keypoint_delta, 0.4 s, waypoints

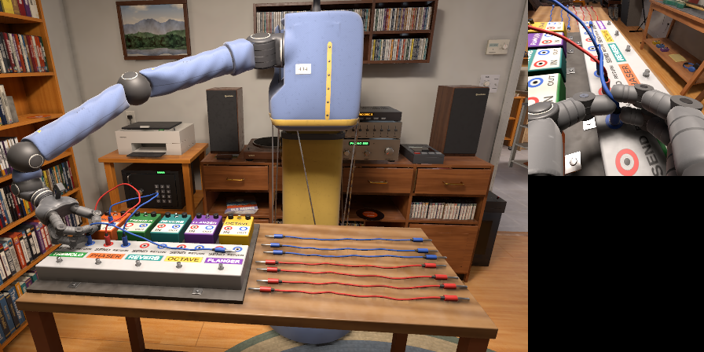R -500 446 805, 83 42 -36, -39 -1 -92, 0, tips 0 -11 156, 15 3 157, -15 15 159. Base. Camera 537, 0 33 95, 100 1 0

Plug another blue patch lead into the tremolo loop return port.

R489490506510500525491500478t500487504i500522503m500508501 B500500500
